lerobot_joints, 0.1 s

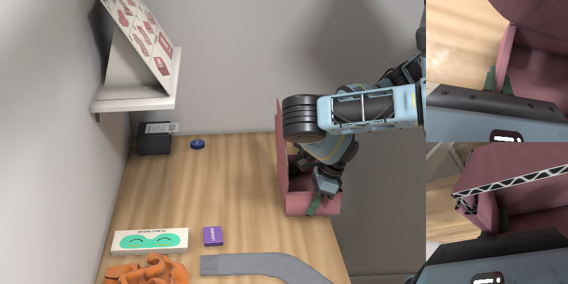R joints 43 38 -61 103 29 -64 37, 465 -166 801, 45 17 -88, -36 93 0, 9. L joints 91 5 -127 103 51 -71 -44, 364 41 800, 34 14 -93, 36 -93 0, 8. Torso joints 504. Base. Camera 79 1449 1716, 34 -83 -44, -93 -35 -5
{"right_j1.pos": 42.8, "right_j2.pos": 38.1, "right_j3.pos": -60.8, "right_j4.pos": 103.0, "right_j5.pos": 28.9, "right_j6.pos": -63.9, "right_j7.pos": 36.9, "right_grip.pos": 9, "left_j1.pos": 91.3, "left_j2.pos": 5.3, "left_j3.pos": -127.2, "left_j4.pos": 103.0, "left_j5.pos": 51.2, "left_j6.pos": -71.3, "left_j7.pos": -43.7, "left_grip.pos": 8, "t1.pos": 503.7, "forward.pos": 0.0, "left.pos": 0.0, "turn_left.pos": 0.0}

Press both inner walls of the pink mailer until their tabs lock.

{"right_j1.pos": 42.2, "right_j2.pos": 37.6, "right_j3.pos": -61.3, "right_j4.pos": 101.0, "right_j5.pos": 28.5, "right_j6.pos": -61.7, "right_j7.pos": 36.2, "right_grip.pos": 7, "left_j1.pos": 91.4, "left_j2.pos": 5.0, "left_j3.pos": -127.5, "left_j4.pos": 103.2, "left_j5.pos": 50.3, "left_j6.pos": -71.8, "left_j7.pos": -43.3, "left_grip.pos": 0, "t1.pos": 502.5, "forward.pos": 0.0, "left.pos": 0.0, "turn_left.pos": 0.0}
